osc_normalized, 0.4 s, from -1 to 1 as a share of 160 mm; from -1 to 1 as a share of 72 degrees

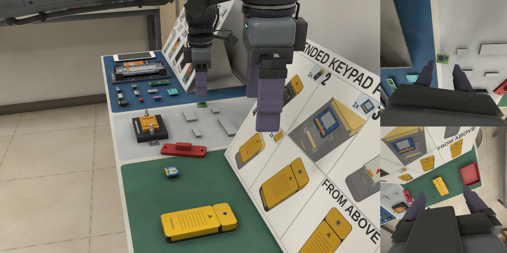R 426 -181 249, 0 0 -100, 0 -100 0, 94. L 346 340 55, 0 0 -100, 5 -100 0, 48. Base. Camera 342 -659 475, -3 88 -48, 100 2 -2

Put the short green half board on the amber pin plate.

[0.000, 0.000, 0.000, 0.000, 0.000, 0.000, -1.00, 0.020, 0.020, -0.085, -0.002, 0.002, 0.026, -0.02, 0.000, 0.000, 0.000]
